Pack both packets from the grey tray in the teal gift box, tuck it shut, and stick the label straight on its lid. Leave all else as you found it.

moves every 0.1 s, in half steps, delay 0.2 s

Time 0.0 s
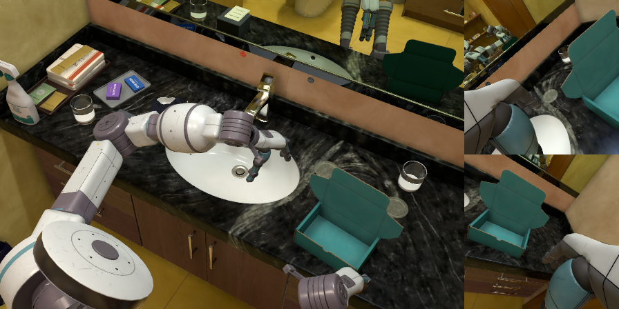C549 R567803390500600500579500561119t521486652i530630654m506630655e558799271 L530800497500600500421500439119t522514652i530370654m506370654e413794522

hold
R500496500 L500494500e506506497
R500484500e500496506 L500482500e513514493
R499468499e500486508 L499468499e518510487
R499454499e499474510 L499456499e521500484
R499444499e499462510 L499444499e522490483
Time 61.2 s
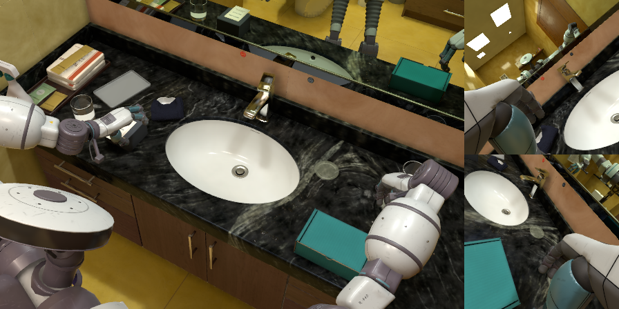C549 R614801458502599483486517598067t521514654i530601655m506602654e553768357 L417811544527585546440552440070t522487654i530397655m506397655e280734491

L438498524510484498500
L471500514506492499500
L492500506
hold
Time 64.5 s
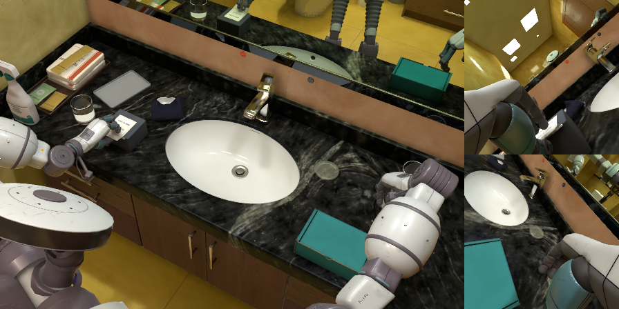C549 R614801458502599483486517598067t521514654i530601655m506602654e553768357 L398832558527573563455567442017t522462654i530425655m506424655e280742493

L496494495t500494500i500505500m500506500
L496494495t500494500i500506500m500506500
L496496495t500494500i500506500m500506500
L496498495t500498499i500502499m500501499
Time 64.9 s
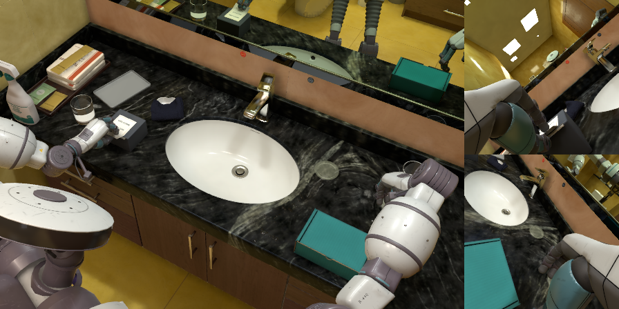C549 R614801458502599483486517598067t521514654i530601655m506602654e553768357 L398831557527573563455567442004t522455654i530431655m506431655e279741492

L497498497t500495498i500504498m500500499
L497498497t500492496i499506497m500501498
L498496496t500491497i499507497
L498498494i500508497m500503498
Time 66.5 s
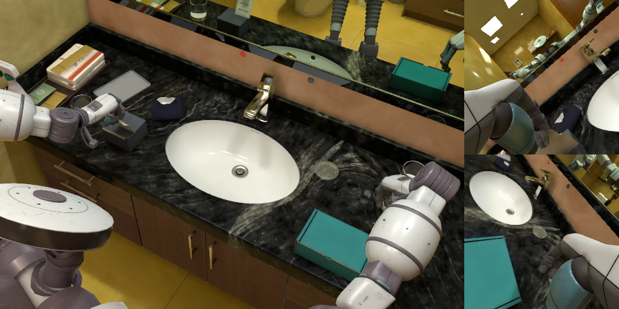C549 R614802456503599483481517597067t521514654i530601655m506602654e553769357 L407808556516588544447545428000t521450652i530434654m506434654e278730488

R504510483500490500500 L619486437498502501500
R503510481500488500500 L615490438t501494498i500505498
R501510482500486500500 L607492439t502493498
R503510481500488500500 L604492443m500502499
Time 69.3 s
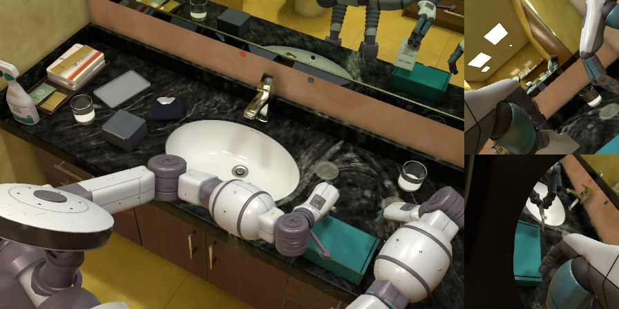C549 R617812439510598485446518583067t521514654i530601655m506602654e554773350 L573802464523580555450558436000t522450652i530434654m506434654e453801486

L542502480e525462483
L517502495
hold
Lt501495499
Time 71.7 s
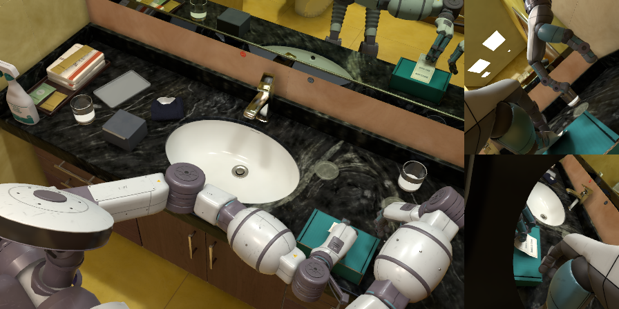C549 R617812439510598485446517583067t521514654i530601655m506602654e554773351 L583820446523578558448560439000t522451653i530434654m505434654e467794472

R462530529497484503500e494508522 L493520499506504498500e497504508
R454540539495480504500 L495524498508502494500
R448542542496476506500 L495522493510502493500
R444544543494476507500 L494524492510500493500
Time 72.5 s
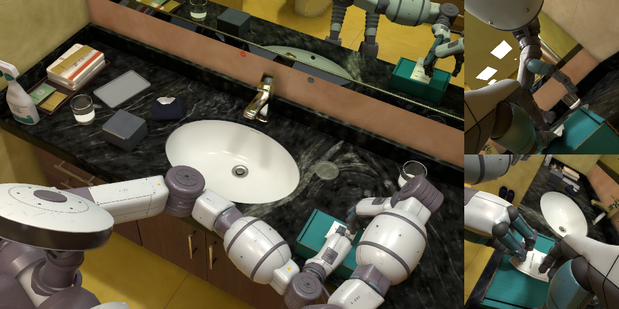C549 R601825451508598483427517566067t521514654i530601655m506602654e551778361 L581826444528571564451568446000t521451653i530434654m505434654e466797471

R493522503
R496522502
R496518502
hold
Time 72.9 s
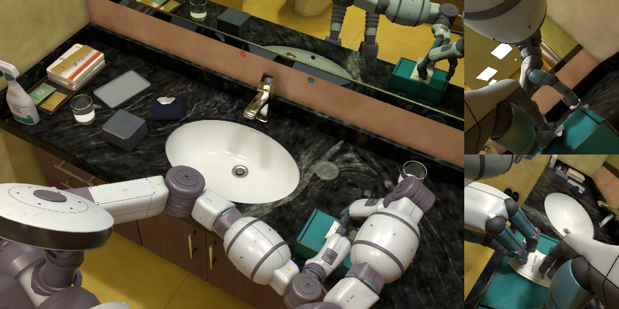C549 R598830453507598482425517564067t521514654i530601655m506602654e550781363 L581826444528571564451568446000t521451653i530434654m505434654e466797471

R499508498503500497500 L500500500
R500508496507500491500i500502500m500502501e508508462 Lt500494498m500502499
R499508494512500486500
R499506494513500486500m500502501
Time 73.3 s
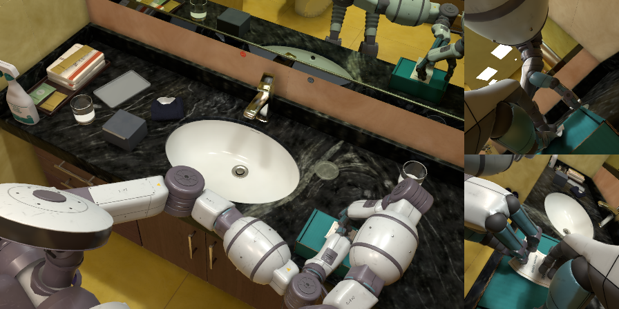C549 R598831453508598484425517564066t521514654i530600654m506600654e550782363 L581826444528571564451568446000t522451653i530434654m505434654e466797471

R498508494511500489500
hold
Rm500499500
hold
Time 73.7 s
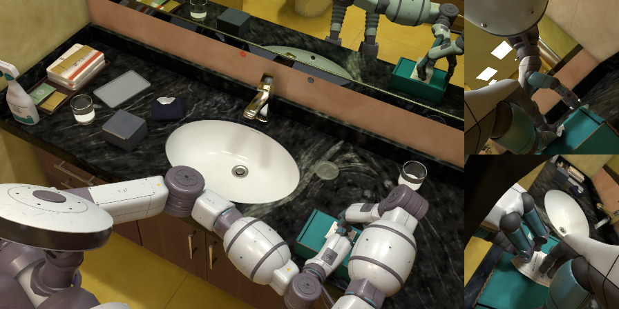C549 R598831453516598492426517566067t521514654i530601654m506602655e551785353 L581826444528571564451568446000t521450653i530434654m505435654e466797471

Ri500502501
hold
Lt501496499i500503499m501501499
R503508501494500502500 Lt500499500i500501500m500501500
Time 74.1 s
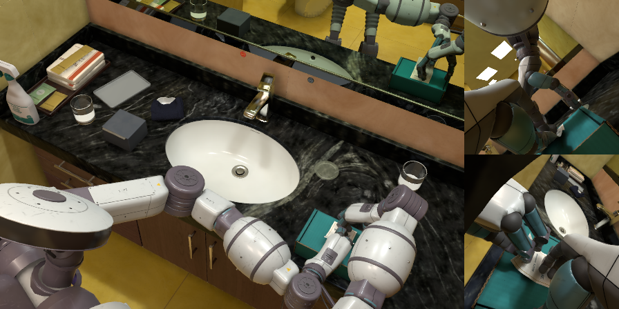C549 R598831453516598493426517566067t521514654i530601655m506602655e551785352 L581826444528571564451568446000t521450653i530434654m505434654e466797471

R503510503490500507500 Lt500501500i500499500m500499500
R504512505488500507500i501502500
R503512503488500507500 Lt500501500i500499500m500499500
R503512501m500501500 Lt500501500i500498500m500498500
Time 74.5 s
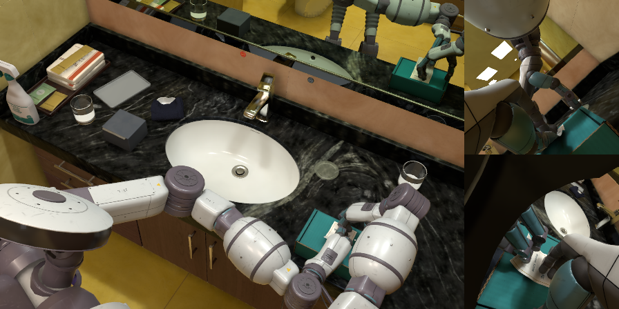C549 R598831453512599489426516565066t521514654i529601655m506601655e551784355 L581826444528571564451568446000t521451653i530433655m505434654e466797471

Lt500504500i500497500m500496500
Rm500503501 Lt500508500i500493500m500492500
Lt500513500i500490500m500490500
Lt500514499i500491500m500491500
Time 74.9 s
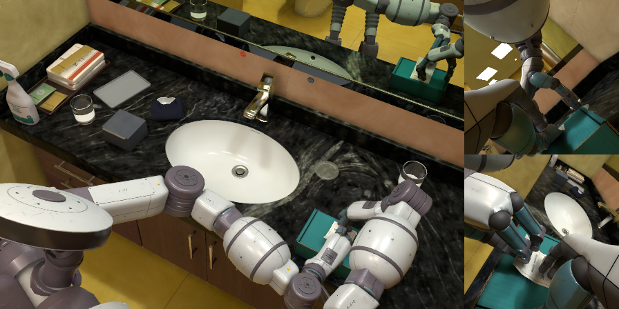C549 R598831453509599486425516564066t521514654i530602655m506600654e550783360 L581826444528571564451568446003t521454653i530431654m505431654e466797471

Rm499503502 Lt500511499
hold
Rm499504502
Ri500501500 Lt498502500
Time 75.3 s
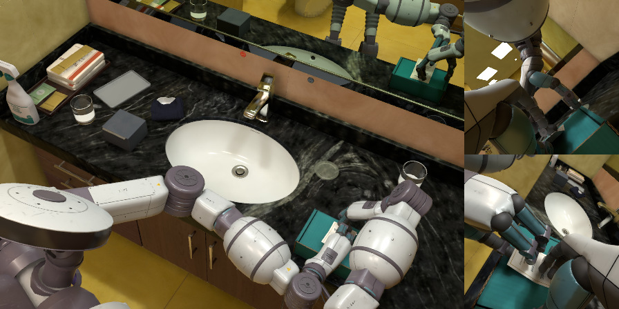C549 R598831453509599486425516564067t521514654i530602655m506600654e550783360 L581826444528571564451568446026t523467652i530421654m505421654e466797471

Ri500501499m499505502 Lt498501501
Lt498500501
Ri500499500m499506502 Lt498498501
hold
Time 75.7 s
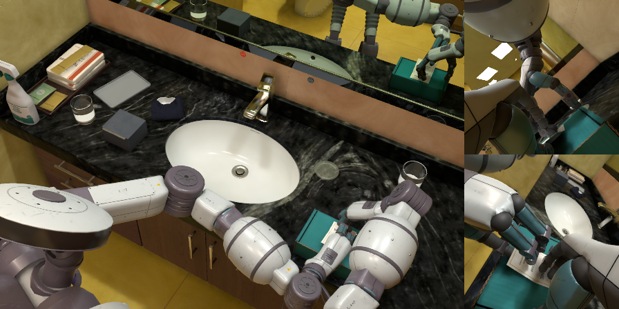C549 R598831453509599486425516564067t521514654i530603654m506600654e550783360 L581826444528571564451568446028t522469653i530421654m505420654e466797471

Lt499496500
Rm499506502 Lt500496500
Lt501497500
Rm499507502 L500500500t501498500
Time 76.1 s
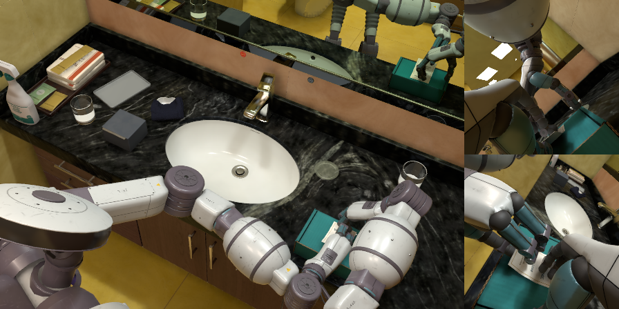C549 R598831453510599486425516564067t521514654i530602655m506600654e550783360 L581826444528571564451568446025t520466653i530421654m505420654e466797471

Rm500507502 L498496496
L498496494
L498498494
Rm500508502 L497502493
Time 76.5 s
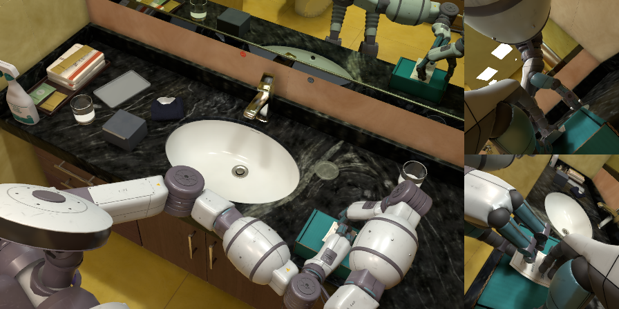C549 R598831453510599486425516564067t521514654i530602655m506601654e550783359 L580825443528571564451568446023t521463653i530421654m505420654e466797471

L497502493
L497502493
L497502493
L496502491
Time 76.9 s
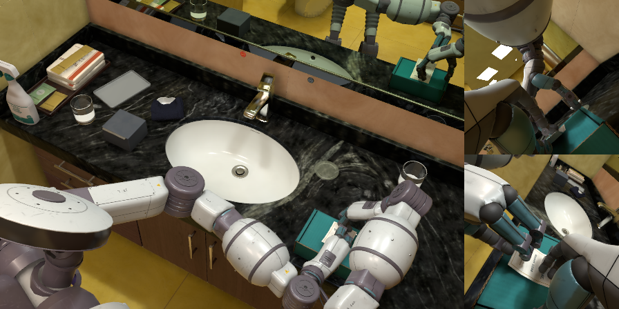C549 R598831453510599486425516564067t521514654i530602655m506601654e550783359 L579825442528571564451568446023t521463653i530421654m505420654e466797471

Rm500508502 L497502493
L498502496
Rm499509502
hold
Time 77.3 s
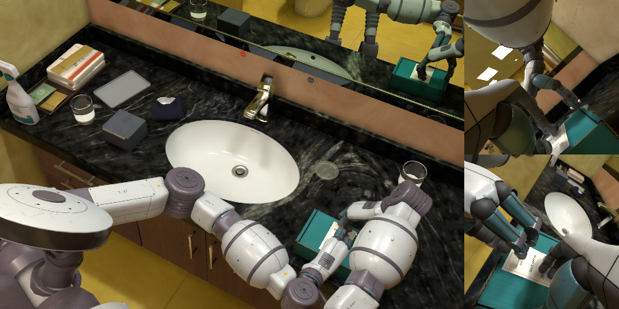C549 R598831453510599486425516565067t521514654i530602655m506601654e550783359 L578825440528571564451568446023t521463653i530421654m505420654e466798470

hold
hold
Rm500509502 L503502501
L503504501
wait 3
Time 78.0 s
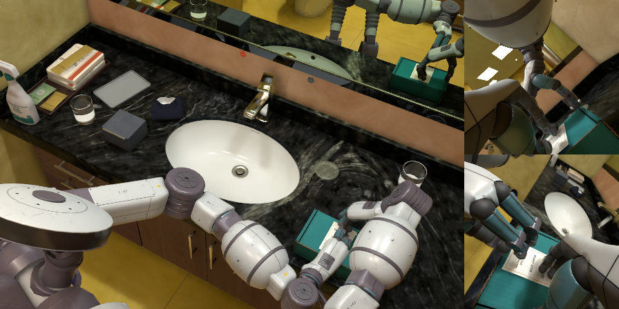C549 R598831453510599486425516565067t521514654i530602655m506601654e550783359 L578825440528571564451568446023t521463653i530421654m505420654e466798470

L483492507500504500500e490492524
R501510502 L462482512500508500500e477486549
R501500502 L439474519500512500500e461484571
R498490501496500500500m500509502 L426472520501516502500e450486578
R489488489 L418472522501516502500e441486581
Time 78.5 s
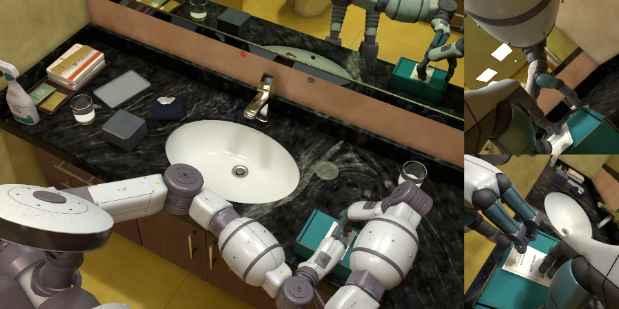C549 R598831453510599486425516565067t521514654i530602655m506602654e551783359 L575823440530571564450568447023t521463653i530421654m505420654e464797475

R478488479496500502500m500502501 L412474518498516501500e438488579
R471492467494498502500m500494499 L409474517498518501500e433486578
R467498464m500492498 L410474514501518502500e433486572
R472508470497498503500m500493498 L425478517501514502500e441486560
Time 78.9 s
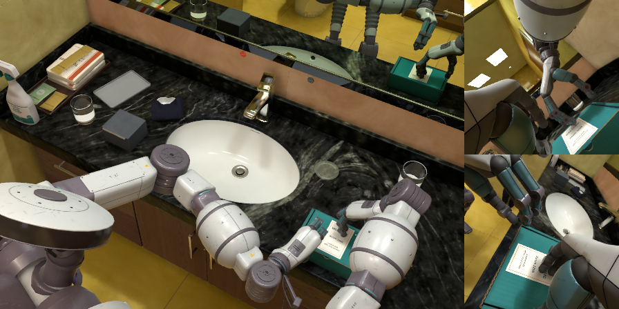C549 R596829451509598484425517564072t521514654i530602655m506611656e551783356 L559818444537571560444568453023t521463653i530421654m505420654e453794491

R480514478 L442484512500510500500e455488543
R489522489 L468494507
R498522496 L488498503
R502516499
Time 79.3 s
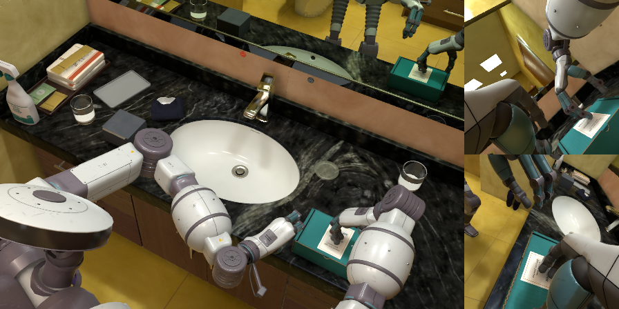C549 R590829445508598482424518563068t521514654i530602655m506602654e552786348 L543813447544571556439569460023t521463653i530421654m505420654e440791503

hold
R501514497502500495500
R500512496509500490500
R499512494512502486500m500502502
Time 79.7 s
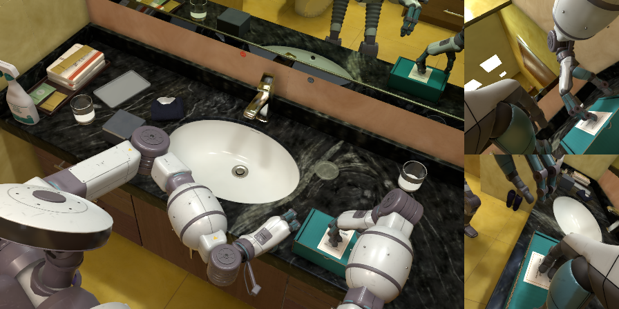C549 R589831445508598483424516563067t521514654i530602655m506601653e552787348 L542812447544571555439569461023t521463653i530421654m505420654e439791504

R501512493512502486500e502508454
R502512495507500491500i499499500m500502501
R503510497
R502500499m500500499
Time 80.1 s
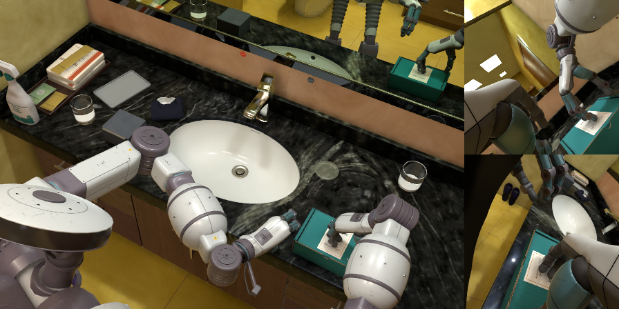C549 R589831444515599492426517565067t521514654i530602655m506602655e552789340 L542813447544571555439569460023t521463653i530421654m505420654e439791504

R500488496
R492486482
R482494468
R484512472
